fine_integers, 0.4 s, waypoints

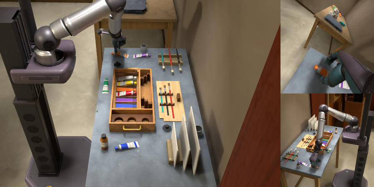R 349 430 45, -1 0 -100, 15 99 0, 46, tips 15 16 125, 24 78 126, 7 77 126, -10 40 66, -22 39 59. Base. Camera 446 -1165 1108, 3 74 -67, 100 -2 2
34914,43042,4539,-2414,-31252,25,4624,1482,1648,12479,2385,7805,12565,674,7739,12594,-1011,4036,6585,-2177,3851,5936,0,0,0

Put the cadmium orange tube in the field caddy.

35001,43055,1832,-2286,-31352,4,4632,1492,1624,12480,2381,7810,12563,670,7743,12590,-1013,4034,6594,-2129,3864,5887,-3,13,0
